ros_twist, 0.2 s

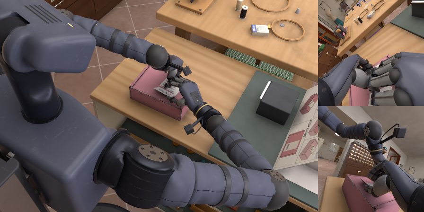R 507 -45 905, 15 83 -54, 41 44 80, 24, tips 16 24 124, 21 64 125, 4 62 125, -12 65 121, -28 67 109. L 577 -26 887, 0 0 -100, -100 0 0, 15, tips 15 -31 125, 21 -61 125, 4 -62 125, -12 -62 122, -27 -65 109. Base. Camera -187 -395 1800, 54 30 -78, 52 -86 3

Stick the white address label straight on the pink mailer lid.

right_twist: {linear: {x: 0.000, y: 0.000, z: 0.000}, angular: {x: 0.00, y: 0.00, z: 0.00}}
right_gripper: {position: 0.026}
right_thumb: {thumb_x: 0.000, thumb_y: 0.000, thumb_z: 0.000}
right_index: {index_x: 0.000, index_y: 0.000, index_z: 0.000}
right_middle: {middle_x: 0.000, middle_y: 0.000, middle_z: 0.000}
right_ring: {ring_x: 0.000, ring_y: 0.000, ring_z: 0.000}
right_little: {little_x: 0.000, little_y: 0.000, little_z: 0.000}
left_twist: {linear: {x: 0.000, y: 0.000, z: 0.000}, angular: {x: 0.00, y: 0.00, z: 0.00}}
left_gripper: {position: 0.016}
left_thumb: {thumb_x: 0.000, thumb_y: 0.000, thumb_z: 0.000}
left_index: {index_x: 0.000, index_y: 0.000, index_z: 0.000}
left_middle: {middle_x: 0.000, middle_y: 0.000, middle_z: 0.000}
left_ring: {ring_x: 0.000, ring_y: 0.000, ring_z: 0.000}
left_little: {little_x: 0.000, little_y: 0.000, little_z: 0.000}
cmd_vel: {linear: {x: 0.000, y: 0.000}, angular: {z: 0.00}}
